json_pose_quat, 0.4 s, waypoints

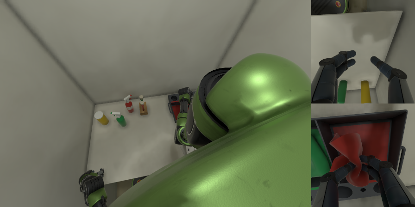R 334 -585 889, 3 6 -100, 47 88 7, 3, tips 0 -22 143, 12 -1 144, -12 -2 144. L 348 253 892, 30 -11 -95, 58 81 10, 34, tips 0 26 146, 12 -25 146, -12 -25 147. Base. Head -38 57. Camera 86 -44 1781, 42 -33 -84, -62 -78 0
{"right": {"position": [0.334, -0.585, 0.889], "rotation": [0.008, 0.245, 0.969, 0.033], "gripper": 0.003, "thumb": [0.000, -0.022, 0.143], "index": [0.012, -0.001, 0.144], "middle": [-0.012, -0.002, 0.144]}, "left": {"position": [0.348, 0.253, 0.892], "rotation": [0.163, 0.310, 0.936, -0.002], "gripper": 0.034, "thumb": [0.000, 0.026, 0.146], "index": [0.012, -0.025, 0.146], "middle": [-0.012, -0.025, 0.147]}, "base": [0.000, 0.000, 0.000], "head": [-0.669, 1.001]}

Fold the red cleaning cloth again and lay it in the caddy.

{"right": {"position": [0.359, -0.539, 0.841], "rotation": [0.017, 0.242, 0.968, 0.065], "gripper": 0.000, "thumb": [0.000, 0.007, 0.130], "index": [0.012, -0.021, 0.132], "middle": [-0.012, -0.022, 0.131]}, "left": {"rotation": [0.164, 0.310, 0.936, -0.003], "thumb": [0.000, 0.027, 0.145], "index": [0.012, -0.025, 0.147], "middle": [-0.012, -0.025, 0.146]}}
